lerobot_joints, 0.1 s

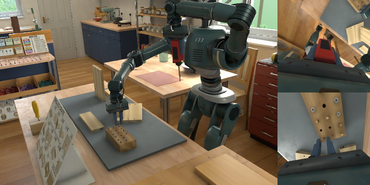R joints 76 5 -93 48 -98 78 -41, 573 -42 88, 0 0 -100, 100 -8 0, 19. L joints 138 38 -102 109 -39 96 94, 309 120 463, -15 -4 -99, 40 -92 -2, 42. Torso joints 440. Base. Camera 1038 1094 737, -43 -82 -37, -88 48 -5
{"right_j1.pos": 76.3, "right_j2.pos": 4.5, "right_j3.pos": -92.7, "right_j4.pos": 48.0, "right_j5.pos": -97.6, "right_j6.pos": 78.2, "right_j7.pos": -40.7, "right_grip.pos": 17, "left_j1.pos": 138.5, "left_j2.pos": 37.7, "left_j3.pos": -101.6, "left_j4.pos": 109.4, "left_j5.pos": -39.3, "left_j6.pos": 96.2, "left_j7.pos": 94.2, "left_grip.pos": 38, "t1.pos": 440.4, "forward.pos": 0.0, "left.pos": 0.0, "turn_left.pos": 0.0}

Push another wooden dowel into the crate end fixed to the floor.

{"right_j1.pos": 75.4, "right_j2.pos": 3.8, "right_j3.pos": -93.0, "right_j4.pos": 46.5, "right_j5.pos": -97.9, "right_j6.pos": 77.2, "right_j7.pos": -41.3, "right_grip.pos": 17, "left_j1.pos": 138.5, "left_j2.pos": 37.7, "left_j3.pos": -101.6, "left_j4.pos": 109.3, "left_j5.pos": -39.1, "left_j6.pos": 96.3, "left_j7.pos": 94.2, "left_grip.pos": 29, "t1.pos": 440.5, "forward.pos": 0.0, "left.pos": -0.1, "turn_left.pos": 0.0}
